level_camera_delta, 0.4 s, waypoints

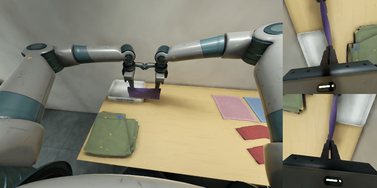R 109 477 473, 1 100 8, 10 -8 99, 7. L -66 478 489, 1 100 8, -10 8 -99, 4. Base. Head 5 48. Camera 1472, 0 75 67, 100 0 0

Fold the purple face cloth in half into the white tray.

R445501565511500499497 L445500566512500499497 B500500500
